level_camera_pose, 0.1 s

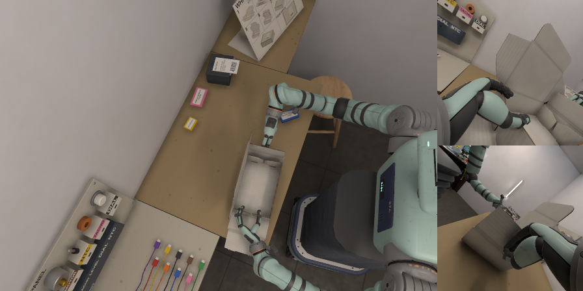R 115 1063 426, -14 93 -35, -35 -38 -86, 0, tips 15 38 99, 17 47 102, 3 54 103. L 39 1092 163, 25 14 96, 95 13 -27, 49, tips 21 -11 105, 19 -71 105, 9 -74 105. Base. Camera 1977, -7 93 37, 100 8 0
R529766356486593465465462414000t500500500i500500500m500500500 L510773291525514596595513473049t500500500i500500500m500500500 B500500500

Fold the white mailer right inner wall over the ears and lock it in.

R526766348485589458467455417020t498482506i501511503m500504502 L510775291525514596596511473054t492504500i500499500m494501500
